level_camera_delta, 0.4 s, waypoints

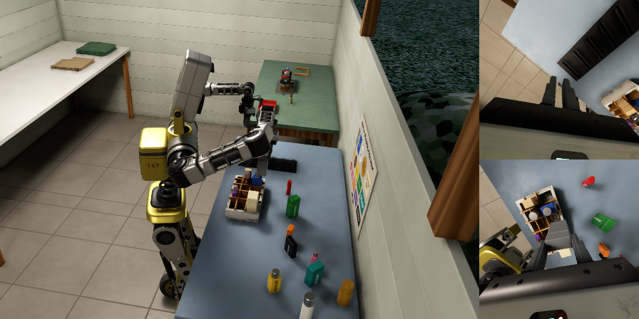R 150 925 1480, 0 100 0, 96 0 -29, 45. L 83 994 1896, 0 100 0, 36 0 -93, 13. Base. Camera 1189, 2 54 84, 100 -5 0

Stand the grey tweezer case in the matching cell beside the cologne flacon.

R492498590500485500487 L500500500500500500500 B500500500
